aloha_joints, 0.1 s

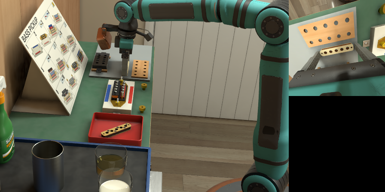R joints 27 3 102 0 75 -30, 611 -280 29, 0 0 -100, -5 100 0, 110. Camera 448 1371 858, 4 -86 -50, -99 -9 7
[0.472, 0.046, 1.784, 0.004, 1.308, -0.522, 1.00]

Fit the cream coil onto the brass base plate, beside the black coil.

[0.472, 0.048, 1.789, 0.004, 1.300, -0.522, 1.00]
